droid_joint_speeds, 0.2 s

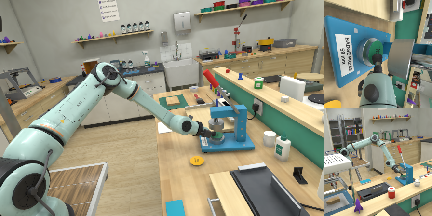R joints -71 68 -34 90 32 -19 106, 848 374 930, 81 26 -53, 50 17 85, 40. Camera 605 -378 1423, 1 92 -39, 99 -7 -13

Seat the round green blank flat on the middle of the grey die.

[-0.02, -0.01, -0.01, 0.05, -0.04, -0.12, 0.09, 0.00]
